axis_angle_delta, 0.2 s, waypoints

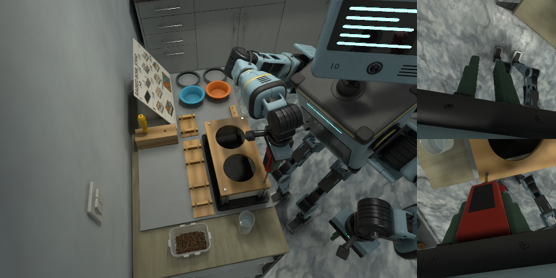R 436 37 1120, -1 0 -100, -35 -94 0, 42. L 411 335 1052, 0 0 -100, 0 -100 0, 22. Base. Camera 834 319 1858, -29 -51 -81, -86 52 -2

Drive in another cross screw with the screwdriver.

right position: 0.0 0.0 -0.1; gripper: 3.2
left position: 0.0 0.0 0.0
